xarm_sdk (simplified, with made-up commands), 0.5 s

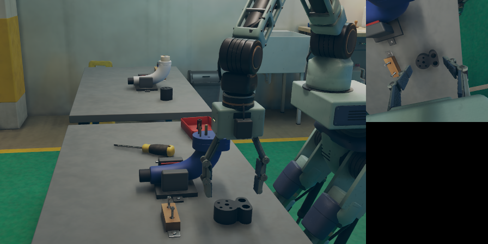R 429 396 75, -1 -1 -100, -100 -2 1, 97. Base. Camera 662 1175 476, -15 -94 -30, -99 15 2
arm.set_servo_cartesian([428.9, 396.3, 75.4, 179.7, -0.5, -89.1])
arm.set_gripper_position(601)
base.move(0.0, 0.0, 0.0)

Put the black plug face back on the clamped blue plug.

arm.set_servo_cartesian([429.0, 395.9, 53.6, 180.4, 0.0, -88.6])
base.move(0.2, 0.0, 0.0)
